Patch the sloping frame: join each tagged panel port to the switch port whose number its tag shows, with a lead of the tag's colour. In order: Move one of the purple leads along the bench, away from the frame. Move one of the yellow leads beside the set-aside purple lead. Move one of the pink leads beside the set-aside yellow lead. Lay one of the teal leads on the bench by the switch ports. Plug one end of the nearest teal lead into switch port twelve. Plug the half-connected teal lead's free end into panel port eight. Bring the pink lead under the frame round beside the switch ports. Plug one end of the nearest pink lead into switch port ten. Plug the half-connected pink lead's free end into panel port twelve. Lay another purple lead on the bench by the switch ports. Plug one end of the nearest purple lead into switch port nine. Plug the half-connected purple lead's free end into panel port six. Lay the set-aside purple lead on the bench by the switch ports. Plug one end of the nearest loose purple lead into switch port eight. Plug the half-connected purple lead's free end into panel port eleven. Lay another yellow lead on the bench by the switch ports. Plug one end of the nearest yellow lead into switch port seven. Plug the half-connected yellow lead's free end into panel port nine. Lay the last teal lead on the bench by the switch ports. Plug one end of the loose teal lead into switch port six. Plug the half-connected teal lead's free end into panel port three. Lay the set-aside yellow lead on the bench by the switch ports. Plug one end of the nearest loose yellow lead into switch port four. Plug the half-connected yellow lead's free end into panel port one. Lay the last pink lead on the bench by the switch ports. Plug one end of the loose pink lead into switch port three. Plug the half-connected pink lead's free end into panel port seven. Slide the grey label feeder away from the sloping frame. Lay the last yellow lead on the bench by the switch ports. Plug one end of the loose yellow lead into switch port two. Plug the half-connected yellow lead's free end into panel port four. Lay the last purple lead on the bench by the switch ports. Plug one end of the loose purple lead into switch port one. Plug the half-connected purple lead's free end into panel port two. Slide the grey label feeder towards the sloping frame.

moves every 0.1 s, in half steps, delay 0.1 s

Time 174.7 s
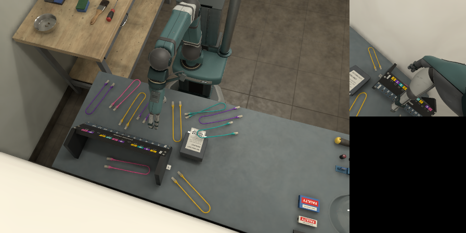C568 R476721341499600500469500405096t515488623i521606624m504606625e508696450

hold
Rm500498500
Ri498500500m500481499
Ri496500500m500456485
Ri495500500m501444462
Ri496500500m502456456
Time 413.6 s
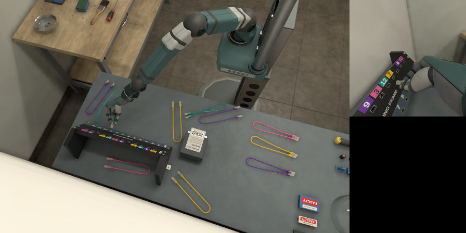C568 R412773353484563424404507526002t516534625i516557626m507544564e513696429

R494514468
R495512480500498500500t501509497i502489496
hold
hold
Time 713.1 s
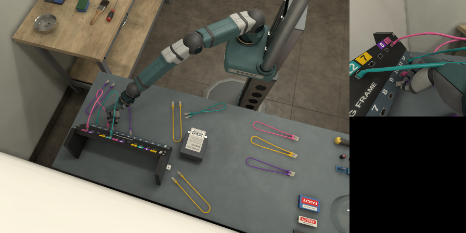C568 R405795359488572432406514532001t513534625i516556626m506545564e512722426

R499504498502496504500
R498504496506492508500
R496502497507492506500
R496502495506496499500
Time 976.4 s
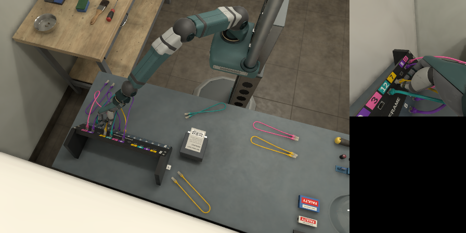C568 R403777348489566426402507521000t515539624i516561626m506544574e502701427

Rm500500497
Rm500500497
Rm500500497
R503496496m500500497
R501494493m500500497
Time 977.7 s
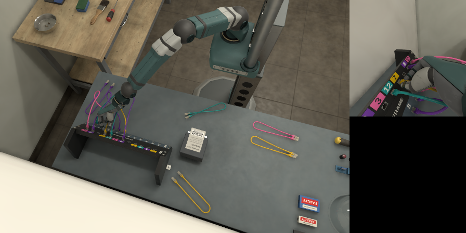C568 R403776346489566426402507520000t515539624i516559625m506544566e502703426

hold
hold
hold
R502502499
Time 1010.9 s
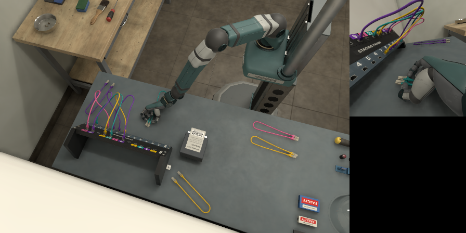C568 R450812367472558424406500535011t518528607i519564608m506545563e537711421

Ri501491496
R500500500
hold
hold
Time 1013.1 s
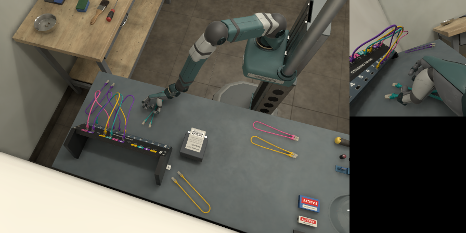C568 R451804379460544419411501545022t517522606i517573608m506544577e536706426

R500494520
R502498508m500500499
hold
hold
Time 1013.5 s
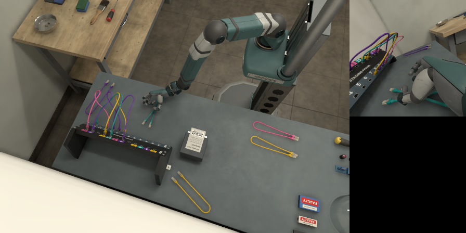C568 R451802384455536418413501549021t517522606i517573608m506543575e535706428

hold
Rt500499501i500500502
Rt501495507i499506509
Rt502484516i498519516
Rt500474516i499525514
Rt500472510i500525507
R500500500
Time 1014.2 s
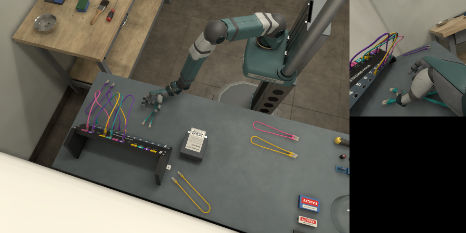C568 R452802384455536418413501549044t518508621i515590623m506543574e535706428

Rt498491499i500507499
Rt498496499
Ri500501500
Rt499503501i500496501
R498502492500498500500t499513502i500483502
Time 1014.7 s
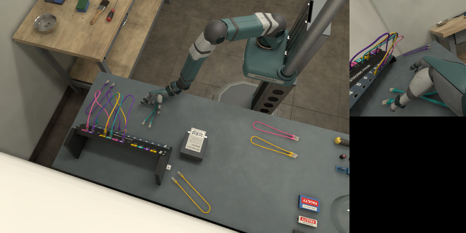C568 R452803384455536418413501549072t516488623i515606624m506543574e535706428

R496506478500496500500t500511501i500488501
R496510462502494499500t500512500i500491500
R494514454504492500500t500509499i500492499
R495514456504492500500t500511500i500489500
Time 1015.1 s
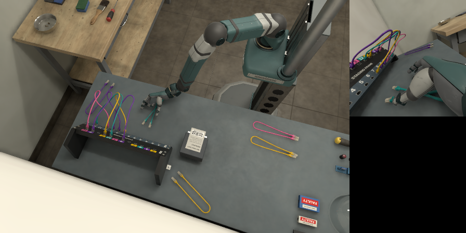C568 R451804379457537418412501547053t515500625i515591626m506543574e535708426

R496510464503494501500t500513500i500489500
R499506478t500513500i500488500
Rt500511500i500488500
R499498498t500509500i500488500
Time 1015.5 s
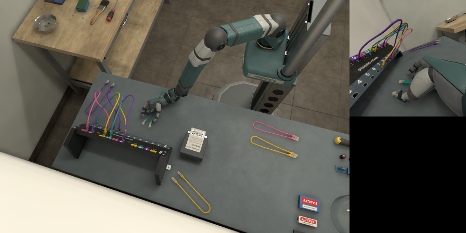C568 R450806372460538417410500543032t515514624i515579626m506543574e536712423

Rt500509500i500494500
Rt500508500i500494500
Rt500502499i500495499m500500499
Rt500501500i500497500m500501500
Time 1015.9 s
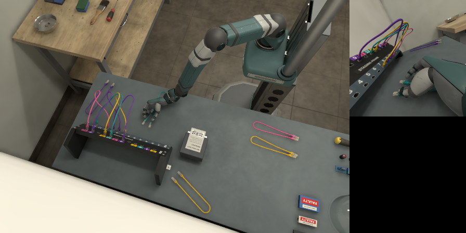C568 R450806371461538417410500543017t515524625i515569626m506543574e536712422

R500502500t500502499i500496499m500501500
R490506498498500501500t500503500i499500500m500500501
R479510497496502502500t500503499i500496499m500499500
R479514497t500501500i500501500
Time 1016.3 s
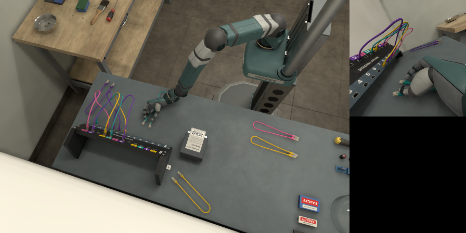C568 R449806371460538416410500543012t515527624i515564625m506544574e536713422

R488516497t500503499i501497499m500500499
R496516500498500501500t500507499i501493498m500500497
R498514501t500510498i501490497
R499512503i501491498m500500497
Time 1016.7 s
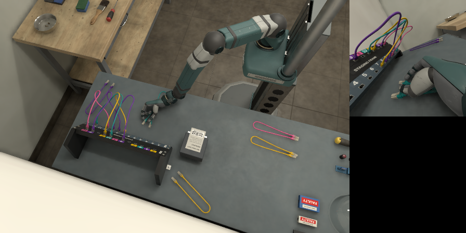C568 R446809370460536416410500543007t516530623i516561624m506543573e534717422

R501504502t499494502i499508502m500500502
Rt498493502i498510503
Rt498492502i498511503
Rt498494501i499505501m500501502
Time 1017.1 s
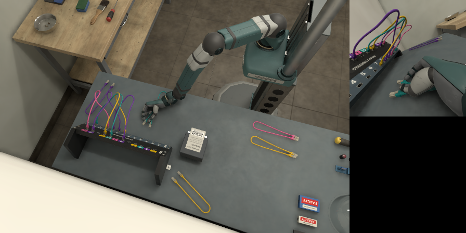C568 R446810371459536416410500543008t516530624i516563625m506543573e534719422

R500502500
hold
R500504500
Rt498499500i500501500
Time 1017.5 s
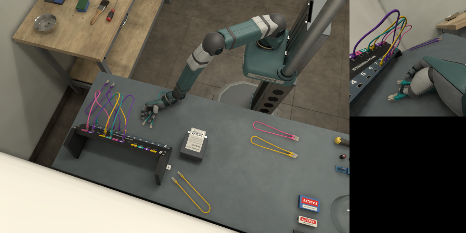C568 R446810371459536416410500543014t516526625i515567626m506544574e534718422

hold
hold
Rt497500499i499500499
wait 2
Rt499503500i500498500
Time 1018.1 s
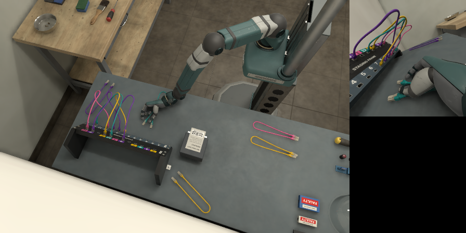C568 R446810370459536416410500543015t516526624i515567625m506544575e534719422

Rt500509499i501493499m500499498
Rt501514497i502487497m500500497
Rt500516496i502486496
Rt500512496i502489497m500500497
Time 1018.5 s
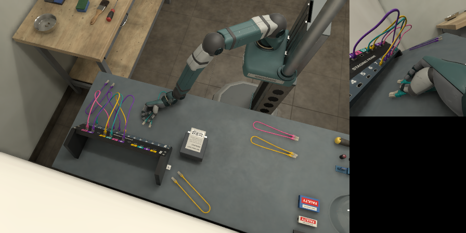C568 R446811371459536416410500543003t517534623i516559624m506544573e534719422

Rm500500497
Rt500510497i501491497m500500497
Rt500511497i501490497m500500497
Rm500500497
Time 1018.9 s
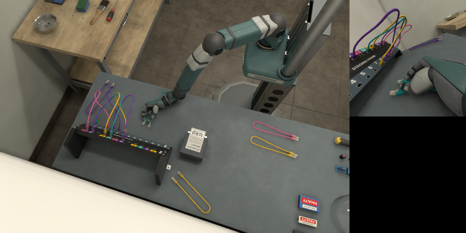C568 R446811371459536416410500543002t517535623i516558624m506544570e534719422

Rm500500497
Rt500512496i502489496m500500497
hold
Rt500513496m500500497
hold
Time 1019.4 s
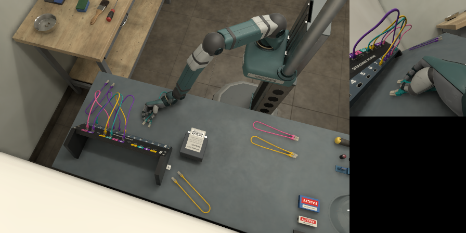C568 R446811371459536416410500543002t517535623i516558624m506545567e534719422

hold
R500494500m500500497
R498486501
R494476496502500499500t500510497i501491497
R489468492506498499500t499506499i500495499
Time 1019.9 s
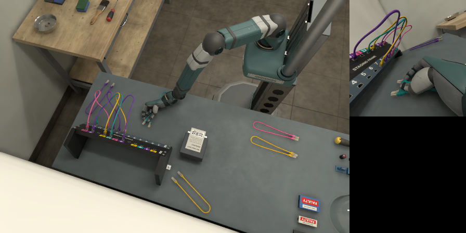C568 R446810371459536416410500543002t517535623i517558624m506545564e534718422

R481460483513494500500t500504499i500497499
R473458475522492499500i500496499
R466454470525490497500m500500501
R465454468525490497500t500505499i501495499
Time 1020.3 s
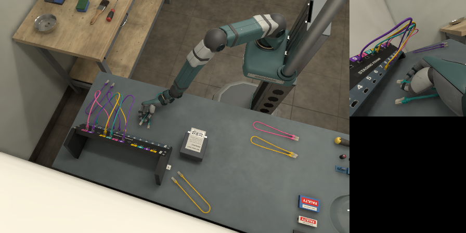C568 R443802367462544418409496540002t516535624i516559625m506545563e536712422

R464454466523490498500t500506498i501494498
R467462467520490500500t500505499i501495499
R473474466513492500500
R482488466506494499500
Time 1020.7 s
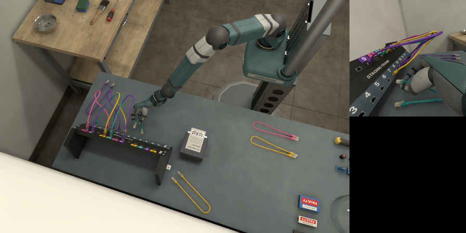C568 R437795361468556424406492534002t515535624i516559625m506545563e537709421

R487496468502496499500i501494498
R492500473
R495500485
hold
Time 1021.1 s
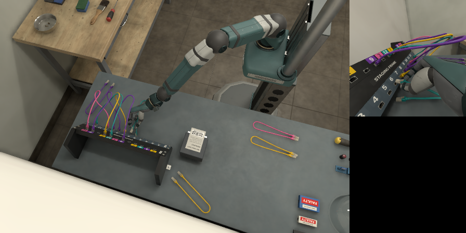C568 R433793354471560425405491529002t515535624i516559625m506545564e537712419

Rt501506498
hold
hold
R497498499507498492500
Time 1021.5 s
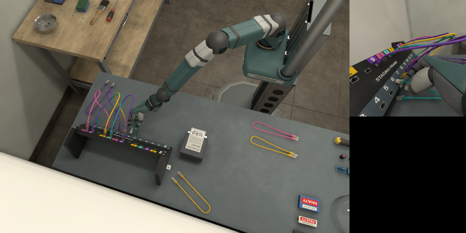C568 R433793353472560425405491529002t515535624i516559625m506545564e537713419

R495498498516498482500
R495496498519496475500i500493498
R495496498520496473500i500494499
R495500498516496482500i500493498
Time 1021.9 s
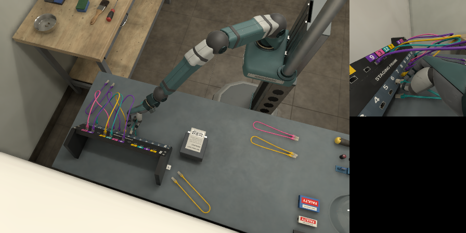C568 R432793353478567429404497527002t515535624i516559625m506545564e537713419

R495504498508498489500i501494498
Rt501505499
R498502501
hold
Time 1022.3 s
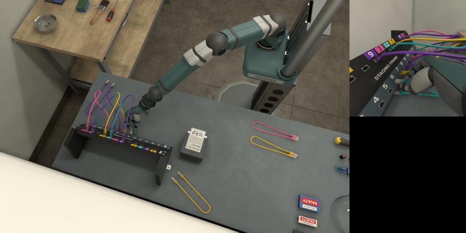C568 R431793352487575435404506526002t515535624i516559625m506545564e537715419

hold
hold
R498502501500498504500
R498504501502496508500
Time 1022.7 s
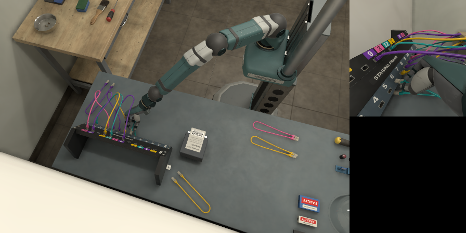C568 R431794353487575435404506526002t515535624i516559625m506545564e537716419

R498506501
R498504501
hold
hold
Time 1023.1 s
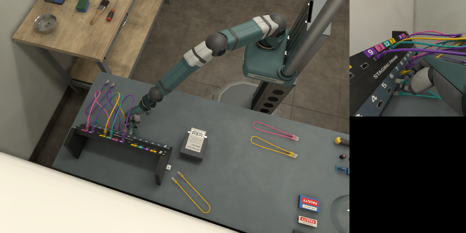C568 R431795353486575435403502524002t516535624i516559625m506545564e536716419

R500500500
hold
hold
hold
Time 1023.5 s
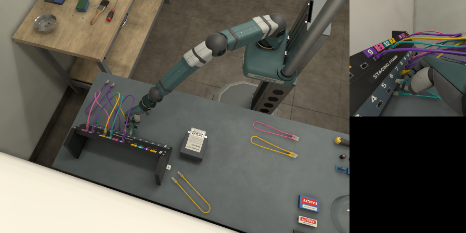C568 R431795353486575435403502524002t516535624i516559625m506545564e536717419

R501500497
hold
hold
R498500501
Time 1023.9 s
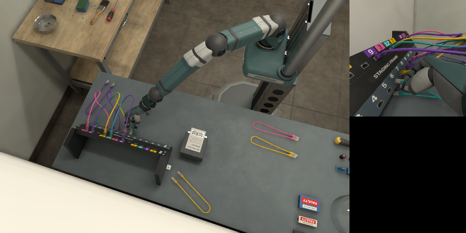C568 R431795352486575435403502524002t516535624i516559625m506545564e536717419

hold
hold
hold
hold
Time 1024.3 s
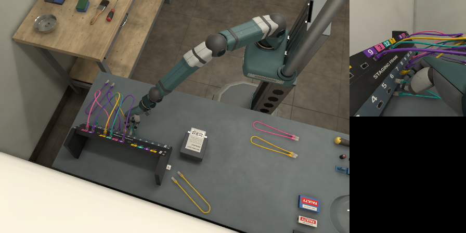C568 R431795352486575435403502524002t516535624i516559625m506545564e536717419

R500500500501500502500
R498500501501498502500
R498502501503498501500
hold
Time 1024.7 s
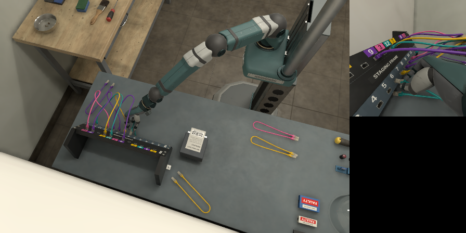C568 R431795352485575436403501524002t516535624i516559625m506545564e536717419

R499502498502498499500
R498500496504498498500
R498500496505498496500
R498502496505498496500t500508498i501493498
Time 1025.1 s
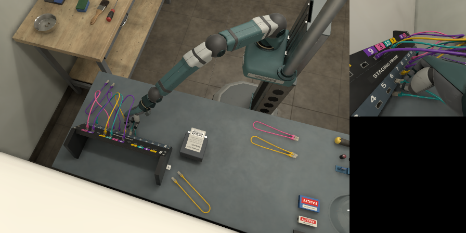C568 R430795352486576437403501523002t516535624i516559625m506545564e536718419

R500502496t500509497i501491497m500500499
R500500496502498499500t501511497i502490497
Rt501512496i502488496
Rt501514495i502487495
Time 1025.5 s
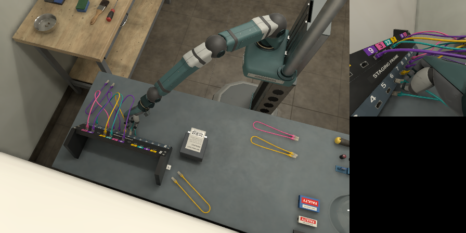C568 R430795352488578438402503522001t515536624i516559625m506545563e536719419

Rt502514495i503486495
hold
Rt502514495
hold
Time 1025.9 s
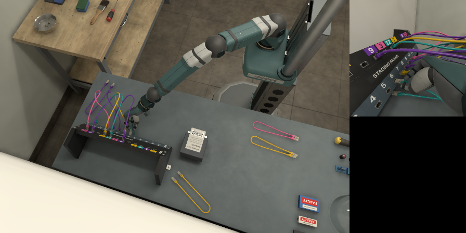C568 R430795352488578439402502522001t515536624i516558625m506545563e536719419

hold
hold
hold
R501500497
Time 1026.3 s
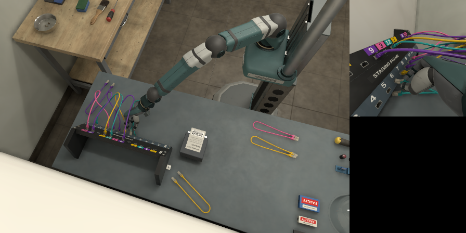C568 R430795352488578439402503522000t515536624i518558625m506545563e536719419

R501500497501500497500
R501500497500502496500
hold
R501500497499502498500
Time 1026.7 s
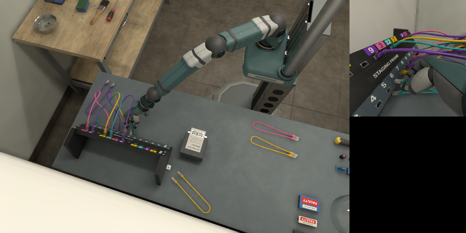C568 R430795352489578439403504522000t515536624i518558625m506545563e536719419

hold
R501500497499500498500
R500502496
hold
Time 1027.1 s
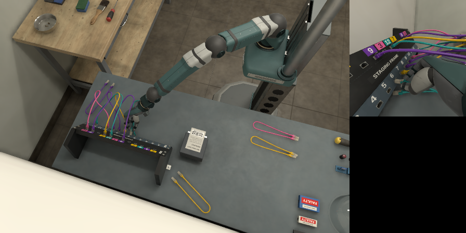C568 R430795352489578438403505523000t515536624i518558625m506545563e536719419

hold
hold
hold
hold
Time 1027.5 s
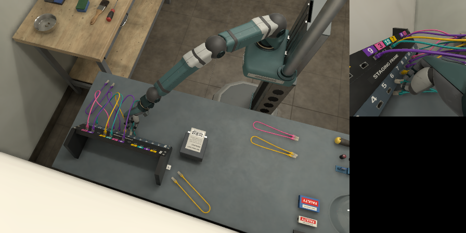C568 R430795352490578438403505523000t515536624i518558625m506545563e536720419

hold
R500502500
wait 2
R497502499
hold
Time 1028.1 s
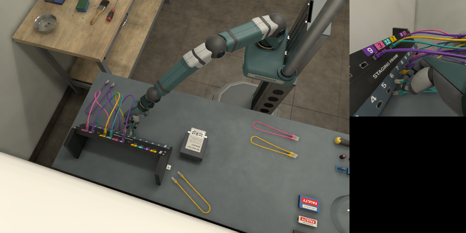C568 R430795352489578438403505523000t515536624i518558625m506545563e536720419

hold
hold
hold
R499502498500502496500
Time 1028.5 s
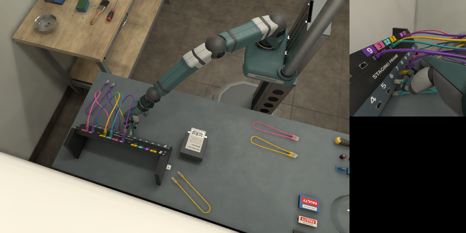C568 R430795352489578438403505523000t514536624i518558625m506545563e536720419

R497500499498504492500
R497502499498506492500
R498502501497506493500
hold
